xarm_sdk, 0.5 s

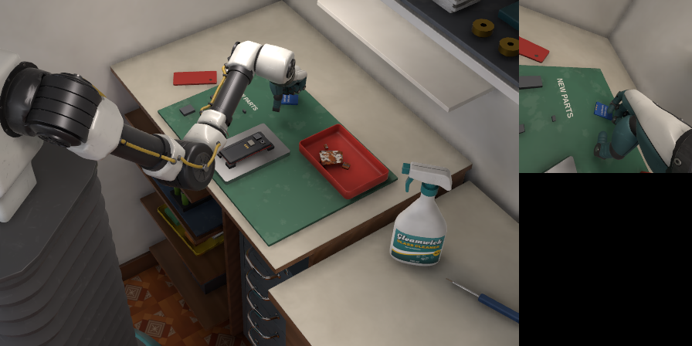R 580 -376 932, -1 0 -100, 100 4 -1, 23, tips 16 20 106, 17 74 108, 6 43 74, -10 41 66, -22 39 60. Base. Camera -760 -795 2172, 64 23 -73, 33 -94 -1
arm.set_servo_cartesian([580.4, -376.1, 931.8, -179.6, 0.0, 92.1])
arm.set_gripper_position(206)
arm.move_thumb(16.1, 20.2, 106.0)
arm.move_index(16.6, 73.7, 108.1)
arm.move_middle(5.9, 43.2, 74.1)
arm.move_ring(-9.9, 40.5, 65.8)
arm.move_little(-21.5, 39.2, 59.9)
base.move(0.0, 0.0, 0.0)

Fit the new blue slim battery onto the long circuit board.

arm.set_servo_cartesian([626.4, -380.7, 915.5, -180.1, 0.2, 104.9])
arm.set_gripper_position(212)
arm.move_thumb(16.0, 20.0, 106.0)
arm.move_middle(6.1, 43.2, 74.6)
arm.move_little(-21.1, 38.5, 59.4)
base.move(0.1, 0.1, 0.0)
